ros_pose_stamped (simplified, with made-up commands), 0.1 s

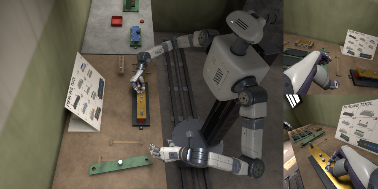R 494 -164 106, -18 69 -70, 97 26 1, 2, tips 17 34 124, 16 58 125, 6 45 63, -10 43 56, -22 42 51. L 520 249 198, 6 -76 -65, -100 -8 0, 70, tips 15 -4 124, 21 -90 125, 4 -90 126, -13 -89 122, -28 -92 108. Base. Camera 788 676 1219, -21 -58 -79, -96 28 4
right_pose: {position: {x: 0.4938, y: -0.1639, z: 0.1065}, orientation: {x: -0.561, y: -0.731, z: -0.240, w: 0.307}}
right_gripper: {position: 0.0022}
right_thumb: {thumb_x: 0.0170, thumb_y: 0.0342, thumb_z: 0.1244}
right_index: {index_x: 0.0162, index_y: 0.0577, index_z: 0.1253}
right_middle: {middle_x: 0.0063, middle_y: 0.0450, middle_z: 0.0632}
right_ring: {ring_x: -0.0101, ring_y: 0.0434, ring_z: 0.0557}
right_little: {little_x: -0.0221, little_y: 0.0417, little_z: 0.0508}
left_pose: {position: {x: 0.5197, y: 0.2487, z: 0.1979}, orientation: {x: 0.667, y: -0.615, z: 0.310, w: 0.284}}
left_gripper: {position: 0.0705}
left_thumb: {thumb_x: 0.0150, thumb_y: -0.0041, thumb_z: 0.1240}
left_index: {index_x: 0.0213, index_y: -0.0895, index_z: 0.1255}
left_middle: {middle_x: 0.0037, middle_y: -0.0896, middle_z: 0.1255}
left_ring: {ring_x: -0.0126, ring_y: -0.0895, ring_z: 0.1218}
left_little: {little_x: -0.0275, little_y: -0.0918, little_z: 0.1083}
base: {forward: 0.0000, left: 0.0000, turn_left: 0.000}

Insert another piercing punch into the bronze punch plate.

right_pose: {position: {x: 0.4937, y: -0.1637, z: 0.1047}, orientation: {x: -0.561, y: -0.731, z: -0.239, w: 0.308}}
right_gripper: {position: 0.0000}
right_thumb: {thumb_x: 0.0170, thumb_y: 0.0412, thumb_z: 0.1224}
right_index: {index_x: 0.0172, index_y: 0.0507, index_z: 0.1233}
right_middle: {middle_x: 0.0063, middle_y: 0.0450, middle_z: 0.0630}
right_ring: {ring_x: -0.0102, ring_y: 0.0436, ring_z: 0.0556}
right_little: {little_x: -0.0216, little_y: 0.0417, little_z: 0.0510}
left_pose: {position: {x: 0.5200, y: 0.2486, z: 0.1978}, orientation: {x: 0.667, y: -0.615, z: 0.310, w: 0.285}}
left_gripper: {position: 0.0702}
left_thumb: {thumb_x: 0.0150, thumb_y: -0.0044, thumb_z: 0.1240}
left_ring: {ring_x: -0.0125, ring_y: -0.0897, ring_z: 0.1218}
left_little: {little_x: -0.0275, little_y: -0.0911, little_z: 0.1088}
